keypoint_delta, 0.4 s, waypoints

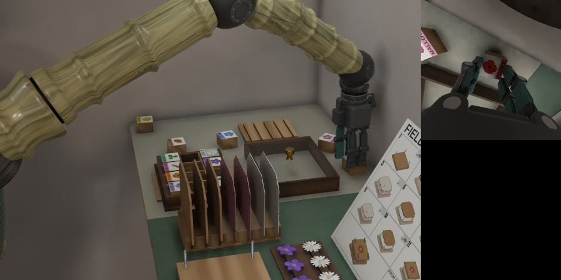R 322 786 1521, 0 100 -1, 33 -1 -94, 45. Base. Camera 832, -2 43 90, 100 4 0

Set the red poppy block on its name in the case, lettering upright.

R497474500505499492498499509 B500500500
